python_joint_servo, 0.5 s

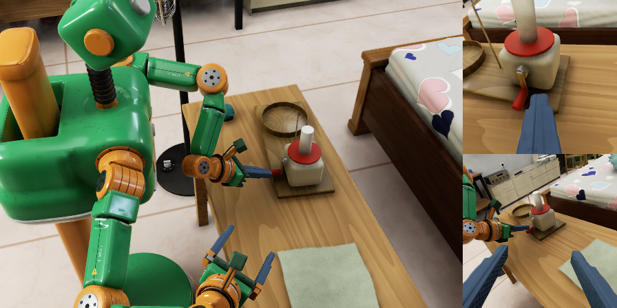R joints -35 61 64 95 -45 93 -45, 298 -293 880, 46 81 -37, 76 -58 -31, 80. L joints 90 -12 -124 104 -134 103 144, 401 21 714, 79 28 -55, 33 -94 -1, 0. Torso joints 605. Camera 191 -801 1669, 10 68 -72, 99 -15 0
right.servo_j([-0.619, 1.070, 1.125, 1.660, -0.792, 1.625, -0.777])
right.gripper.move(0.080)
left.servo_j([1.579, -0.210, -2.156, 1.809, -2.335, 1.795, 2.505])
left.gripper.move(0.000)
torso.move(0.605)

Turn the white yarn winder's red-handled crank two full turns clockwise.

right.servo_j([-0.619, 1.066, 1.115, 1.658, -0.794, 1.623, -0.789])
left.servo_j([1.545, -0.220, -2.169, 1.777, -2.355, 1.791, 2.509])
torso.move(0.608)
